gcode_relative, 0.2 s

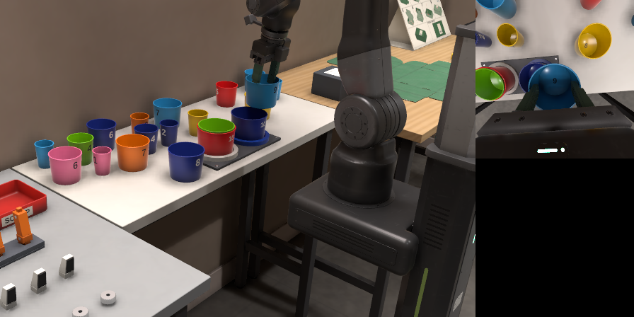R 433 -117 954, 15 -1 -99, 1 -100 1, 62. Base. Camera -489 1200 1478, 54 -72 -42, -78 -62 6

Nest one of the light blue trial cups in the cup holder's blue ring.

G91 G1 X-0.3 Y31.8 Z0.1 A0.0 B0.0 C0.0 S65.3
